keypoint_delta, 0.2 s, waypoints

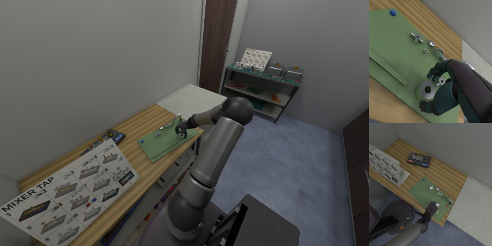R -21 706 627, -1 100 1, -74 -1 67, 53, tips 15 13 125, 24 81 125, 6 81 125, -10 40 66, -22 39 59. Base. Camera 756, 0 68 73, 100 0 0

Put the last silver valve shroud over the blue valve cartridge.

R501508499503500499495499505m500500500r500500500l500500500 B500500500
